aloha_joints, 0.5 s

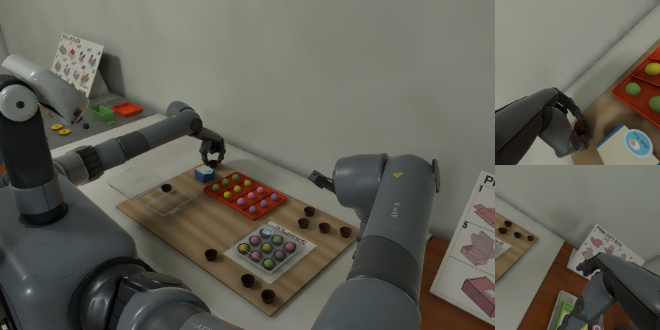R joints 55 117 -42 117 -81 62 -146, 482 -325 242, -1 0 -100, 99 -13 -1, 96, tips 17 -13 122, 29 106 123, 6 107 125, -18 107 121. L joints 44 53 -26 65 60 -61 3, 720 442 36, -1 1 -100, -100 8 1, 16, tips 17 -23 124, 25 -67 125, 6 -44 73, -13 -40 65. Torso joints 534. Camera -87 -590 750, 60 63 -49, 72 -69 -1
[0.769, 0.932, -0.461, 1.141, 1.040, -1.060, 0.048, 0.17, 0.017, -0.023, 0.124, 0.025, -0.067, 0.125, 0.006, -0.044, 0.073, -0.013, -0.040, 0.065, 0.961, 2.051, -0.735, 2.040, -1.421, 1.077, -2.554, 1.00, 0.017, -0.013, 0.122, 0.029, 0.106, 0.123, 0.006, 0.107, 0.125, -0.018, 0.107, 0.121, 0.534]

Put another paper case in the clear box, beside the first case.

[0.618, 1.075, -0.339, 1.453, 1.125, -1.164, 0.078, 0.01, 0.017, -0.026, 0.123, 0.025, -0.064, 0.124, 0.006, -0.044, 0.071, -0.013, -0.041, 0.064, 0.962, 2.052, -0.735, 2.041, -1.421, 1.077, -2.553, 1.00, 0.017, -0.013, 0.122, 0.029, 0.106, 0.124, 0.006, 0.107, 0.125, -0.018, 0.107, 0.121, 0.534]
